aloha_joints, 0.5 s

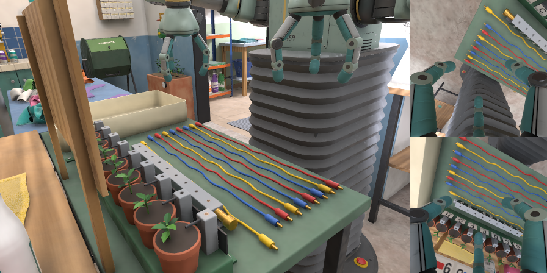R joints 103 22 -90 100 -121 124 129, 466 -90 236, -3 -13 -99, 7 99 -13, 97, tips 0 -61 147, 47 27 147, -47 27 147. L joints 92 52 -67 122 -131 142 -9, 394 248 259, 0 0 -100, 89 -46 0, 97, tips 0 61 147, 47 -27 147, -47 -27 147. Torso joints 332. Base. Camera 826 552 348, -51 -77 -38, -82 57 -5
[1.600, 0.902, -1.166, 2.137, -2.286, 2.478, -0.162, 0.68, 0.000, 0.061, 0.147, 0.047, -0.027, 0.147, -0.047, -0.027, 0.147, 1.798, 0.387, -1.579, 1.747, -2.108, 2.162, 2.253, 0.68, 0.000, -0.061, 0.147, 0.047, 0.027, 0.147, -0.047, 0.027, 0.147, 0.332, 0.000, 0.000, 0.000]

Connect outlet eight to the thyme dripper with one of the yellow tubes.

[1.568, 0.775, -1.256, 2.103, -2.418, 2.439, 0.830, 0.42, 0.000, 0.045, 0.147, 0.027, -0.016, 0.147, -0.027, -0.016, 0.147, 1.805, 0.377, -1.752, 1.692, -2.181, 2.221, 2.240, 0.42, 0.000, -0.045, 0.147, 0.027, 0.016, 0.147, -0.027, 0.016, 0.147, 0.330, 0.000, 0.000, 0.000]
